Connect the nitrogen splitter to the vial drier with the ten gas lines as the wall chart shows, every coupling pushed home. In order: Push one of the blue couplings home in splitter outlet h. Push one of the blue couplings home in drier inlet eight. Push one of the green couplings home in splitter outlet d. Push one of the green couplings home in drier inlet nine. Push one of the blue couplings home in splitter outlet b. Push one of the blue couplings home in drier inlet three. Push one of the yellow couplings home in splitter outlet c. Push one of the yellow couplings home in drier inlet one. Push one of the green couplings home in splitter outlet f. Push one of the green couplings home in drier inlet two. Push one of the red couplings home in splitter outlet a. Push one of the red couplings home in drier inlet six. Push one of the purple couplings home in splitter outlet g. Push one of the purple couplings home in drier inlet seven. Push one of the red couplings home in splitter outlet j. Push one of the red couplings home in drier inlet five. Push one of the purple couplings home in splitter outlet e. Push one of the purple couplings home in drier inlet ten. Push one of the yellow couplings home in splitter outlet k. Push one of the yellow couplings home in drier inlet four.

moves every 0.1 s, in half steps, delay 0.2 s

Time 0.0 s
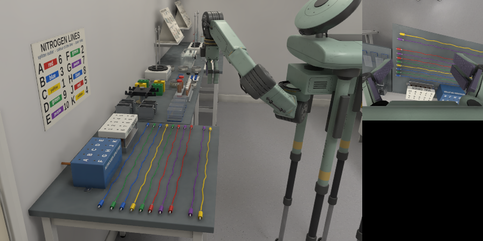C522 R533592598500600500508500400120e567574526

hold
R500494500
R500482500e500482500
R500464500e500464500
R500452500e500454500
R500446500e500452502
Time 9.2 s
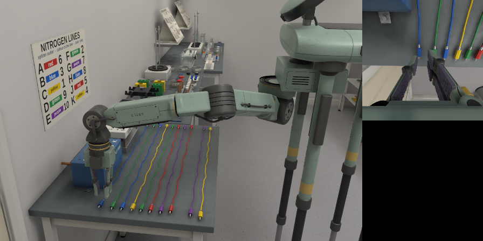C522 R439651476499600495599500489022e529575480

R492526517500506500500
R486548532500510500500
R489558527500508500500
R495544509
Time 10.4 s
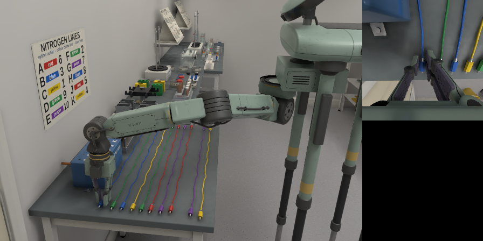C522 R438662481500600495599500484013e526581481

hold
hold
hold
hold
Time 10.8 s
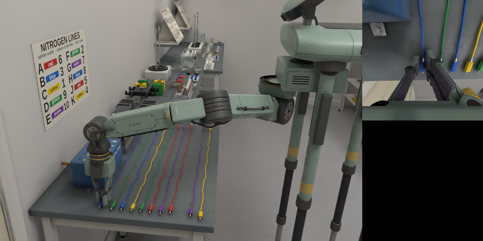C522 R438662481500600495599500484012e526581481

R502492500
R508470499502496502500
R516438498506490501500
R522412497512484499500e526456495
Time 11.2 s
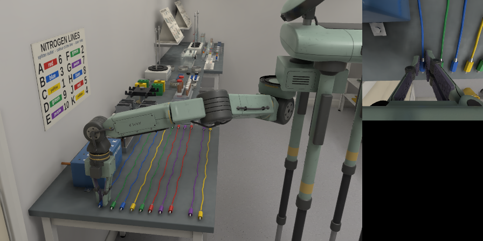C522 R438661481499600495599500484012e527579480

R522396499516480498500e529460492
R522388501520476500500e530474484
R521398510524474501500e533494476
R519408520529472505500e535496474
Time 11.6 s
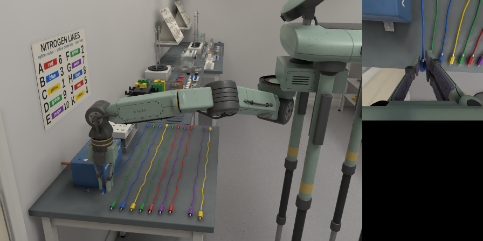C522 R442642480499600504600501497012e534571478

R516430534531472508500e543500469
R512450547536472512500e550516460
R509468555538472516500e557526455
R507476560539472520500
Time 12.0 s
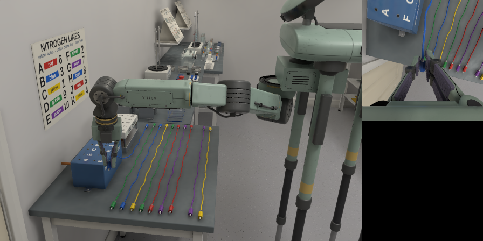C522 R446624486491597523598504517012e542572471

R508478564541472519500
R508476566541470521500
R508476564541470519500
R508474564541472521500
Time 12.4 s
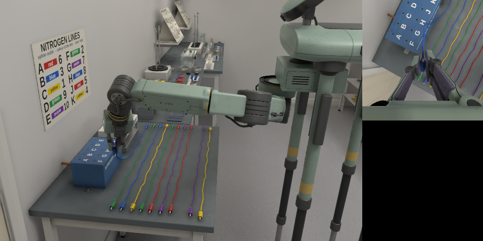C522 R448619498472585545591509539012e556576462

R508474564543472521500
R508474564541470521500
R499478559539470524500
R488484554537472526500
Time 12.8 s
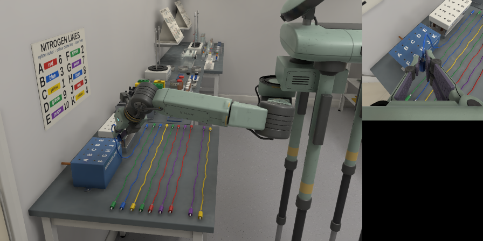C522 R449613512450564558579506561012e569583456

R471492542534472528500
R458498533530472531500
R447502527526472535500
R440506523524470535500
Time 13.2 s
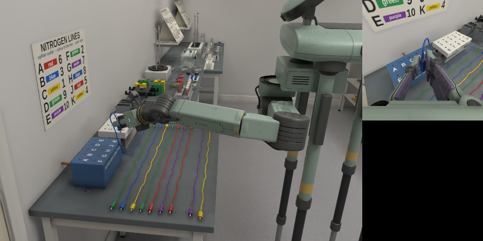C522 R446610522428537558564502577012e574588454

R446516519520468530500e439430529
R455524513515464524500e426424539
R468538504508458517500e424440541
R482548498503458508500e433474532
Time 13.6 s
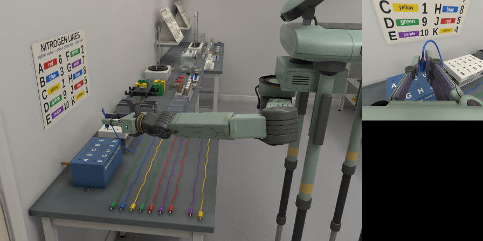C522 R434612527411510545545500589012e562578459

R491558495498462500500e446510519
R497562494498470496500e453522514
R500556498498480496500e465526508
R500540500e475524507
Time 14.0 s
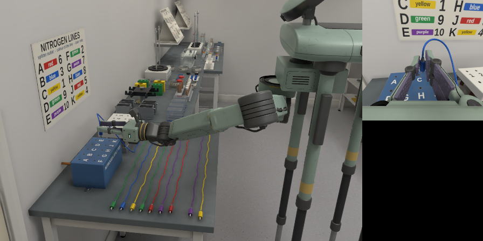C522 R431622527402504519519500598012e551578464

R500524502
R500508500500500500500
hold
hold
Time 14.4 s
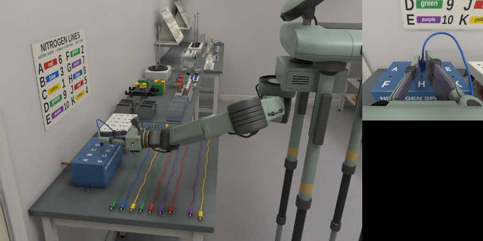C522 R431630527401505513513500599012e548581464

hold
R500508498
R500516498
R500520498
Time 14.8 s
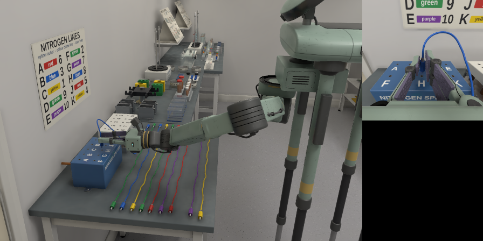C522 R431630527401505513513500599012e548582464

R500520500
R500524500
R500534500
R498544500
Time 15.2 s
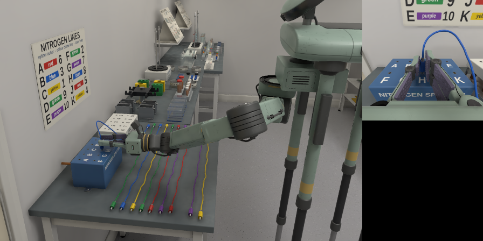C522 R431633526401504512513500599012e547585464

R498554500
R498552500
R498544500
R498526500
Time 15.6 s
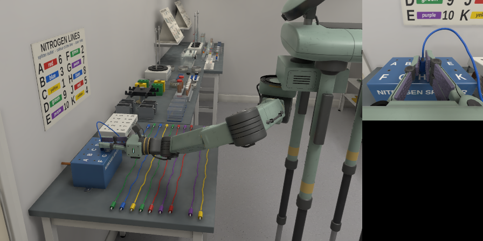C522 R431635526401500512512501599012e546590463

R498508500
R498500500
R498498500
hold
